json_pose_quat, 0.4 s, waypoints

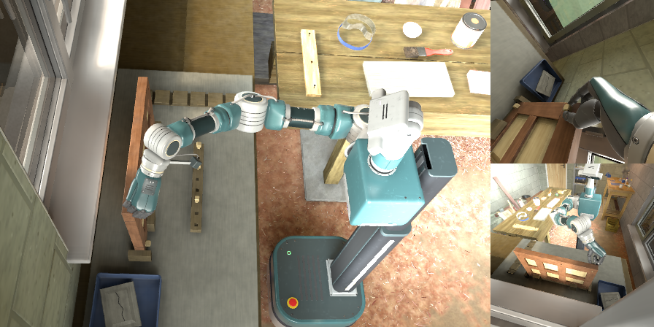R 701 99 321, 40 -1 -92, 3 100 0, 5, tips 18 31 125, 17 57 126, 6 44 66, -9 40 58, -20 36 58. Base. Camera 559 686 1615, -10 -49 -86, -99 3 10
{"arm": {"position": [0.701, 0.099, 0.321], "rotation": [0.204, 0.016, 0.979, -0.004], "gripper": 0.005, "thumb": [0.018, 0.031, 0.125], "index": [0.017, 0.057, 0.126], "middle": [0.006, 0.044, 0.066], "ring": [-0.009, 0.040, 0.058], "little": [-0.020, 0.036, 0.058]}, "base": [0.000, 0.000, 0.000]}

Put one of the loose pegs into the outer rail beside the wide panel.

{"arm": {"position": [0.705, 0.097, 0.320], "rotation": [0.206, 0.018, 0.978, -0.005], "gripper": 0.016, "thumb": [0.017, 0.022, 0.124], "index": [0.015, 0.069, 0.125], "middle": [0.006, 0.044, 0.068], "ring": [-0.009, 0.040, 0.060], "little": [-0.019, 0.037, 0.058]}}
